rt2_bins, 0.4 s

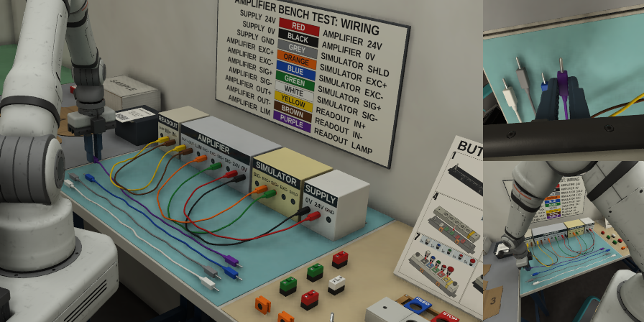R 565 202 50, 0 0 -100, 85 -52 0, 11. Base. Camera -719 -658 700, 86 31 -40, 35 -94 4

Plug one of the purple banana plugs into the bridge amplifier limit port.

0 107 109 155 128 129 72 255 128 128 128
